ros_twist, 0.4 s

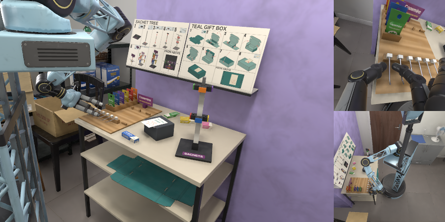R 202 575 46, 74 19 -65, 44 -86 25, 12, tips 0 -19 176, 30 124 157, 0 16 178, -30 122 159. Base. Camera 111 -694 552, 39 84 -37, 92 -39 7

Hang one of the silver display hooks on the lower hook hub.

twist: {linear: {x: 0.007, y: 0.002, z: -0.005}, angular: {x: 0.00, y: 0.00, z: 0.00}}
gripper: {position: 0.011}
thumb: {thumb_x: 0.000, thumb_y: 0.003, thumb_z: 0.001}
index: {index_x: 0.000, index_y: 0.000, index_z: 0.000}
middle: {middle_x: 0.000, middle_y: -0.004, middle_z: -0.001}
ring: {ring_x: 0.000, ring_y: 0.001, ring_z: -0.003}
cmd_vel: {linear: {x: 0.000, y: 0.000}, angular: {z: 0.000}}
